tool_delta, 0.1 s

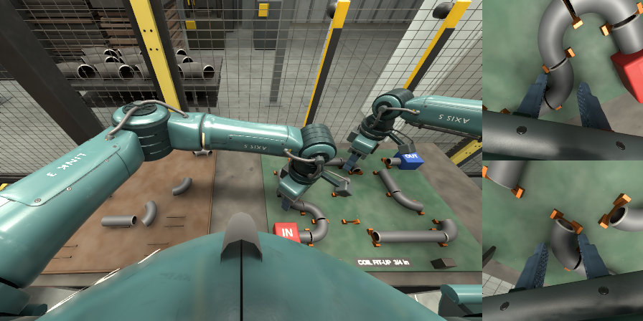R 352 438 372, 0 100 0, -70 -1 -72, 41. L 137 438 238, 0 100 0, -73 0 -69, 41. Base. Head 0 49. Camera 471, 0 75 66, 100 0 0

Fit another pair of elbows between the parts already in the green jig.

R499506473500500502500 L496504471500500503500 B500500500
